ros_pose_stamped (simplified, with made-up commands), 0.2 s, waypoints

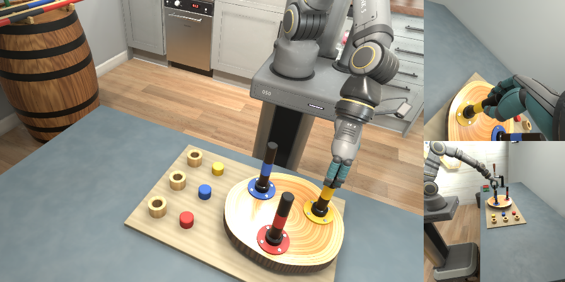R 537 193 170, -2 2 -100, 100 -8 -2, 14, tips 13 27 104, 20 54 105, 5 53 105. Base. Camera 1002 128 577, -71 -30 -64, -43 90 6
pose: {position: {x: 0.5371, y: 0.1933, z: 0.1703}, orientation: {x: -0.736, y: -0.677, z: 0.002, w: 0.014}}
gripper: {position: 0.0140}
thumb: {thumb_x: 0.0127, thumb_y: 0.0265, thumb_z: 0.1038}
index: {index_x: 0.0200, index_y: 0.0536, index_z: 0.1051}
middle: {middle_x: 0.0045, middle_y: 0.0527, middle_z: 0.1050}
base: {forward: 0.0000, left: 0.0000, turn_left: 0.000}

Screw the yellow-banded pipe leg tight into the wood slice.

pose: {position: {x: 0.5371, y: 0.1941, z: 0.1709}, orientation: {x: -0.907, y: -0.420, z: 0.000, w: 0.000}}
gripper: {position: 0.0000}
thumb: {thumb_x: 0.0143, thumb_y: 0.0383, thumb_z: 0.0999}
index: {index_x: 0.0187, index_y: 0.0461, index_z: 0.1028}
middle: {middle_x: 0.0045, middle_y: 0.0452, middle_z: 0.1024}
